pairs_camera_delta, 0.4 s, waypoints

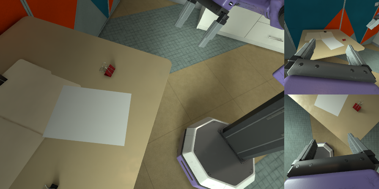R 144 -184 482, -44 68 59, -52 -73 44, 94. L 218 237 236, -79 -53 31, 61 -58 54, 94. Camera 581, 10 -52 -85

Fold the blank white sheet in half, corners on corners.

R: position x=-152 y=+76 z=-21 rotation rx=-2.2 ry=-17.0 rz=-19.0 | L: position x=+0 y=+0 z=+0
